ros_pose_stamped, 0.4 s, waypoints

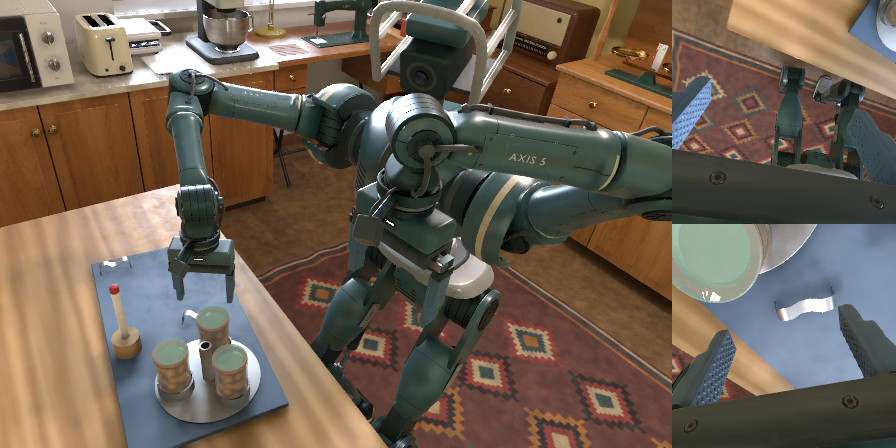R 442 -152 102, 1 0 -100, 73 -68 1, 83. L 398 242 385, 0 0 -100, 0 -100 0, 110. Base. Camera 798 526 818, -58 -57 -58, -73 68 7
right_pose: {position: {x: 0.4419, y: -0.1521, z: 0.1023}, orientation: {x: 0.916, y: 0.401, z: 0.004, w: 0.002}}
right_gripper: {position: 0.0834}
left_pose: {position: {x: 0.3981, y: 0.2417, z: 0.3847}, orientation: {x: 1.000, y: 0.001, z: 0.000, w: 0.000}}
left_gripper: {position: 0.1100}
base: {forward: 0.0000, left: 0.0000, turn_left: 0.000}

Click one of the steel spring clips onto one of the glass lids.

right_pose: {position: {x: 0.4498, y: -0.1731, z: 0.0643}, orientation: {x: 0.912, y: 0.410, z: 0.004, w: 0.001}}
left_pose: {position: {x: 0.3981, y: 0.2417, z: 0.3837}, orientation: {x: 1.000, y: 0.001, z: 0.000, w: 0.000}}
base: {forward: -0.0002, left: -0.0004, turn_left: 0.000}
